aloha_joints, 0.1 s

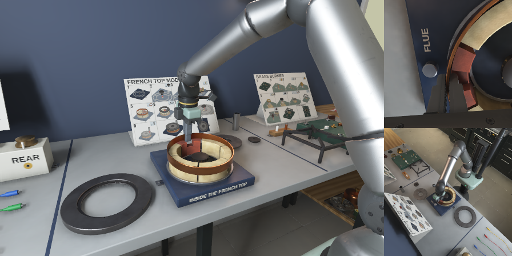R joints 6 30 24 95 -17 53 -65, 584 110 952, 9 -1 -100, -100 1 -9, 4. Torso joints 474. Base. Camera -40 387 1236, 85 -40 -34, -43 -90 1
[0.100, 0.527, 0.421, 1.659, -0.300, 0.930, -1.129, 0.03, 0.474, 0.000, 0.000, 0.000]

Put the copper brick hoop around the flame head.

[0.100, 0.538, 0.421, 1.654, -0.298, 0.937, -1.132, 0.00, 0.474, 0.000, 0.000, 0.000]
